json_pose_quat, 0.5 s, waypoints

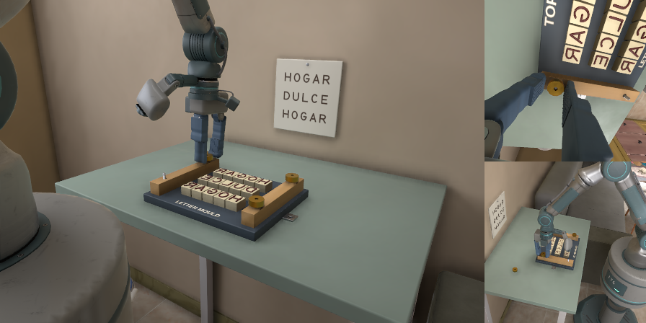R 423 -306 58, -4 6 -100, -62 78 7, 35. Base. Camera -348 -220 311, 92 -22 -32, -22 -97 2
{"arm": {"position": [0.423, -0.306, 0.058], "rotation": [0.009, 0.327, -0.944, -0.033], "gripper": 0.035}, "base": [0.000, 0.000, 0.000]}

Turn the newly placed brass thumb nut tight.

{"arm": {"position": [0.419, -0.319, 0.057], "rotation": [0.026, 0.746, -0.665, -0.024]}}
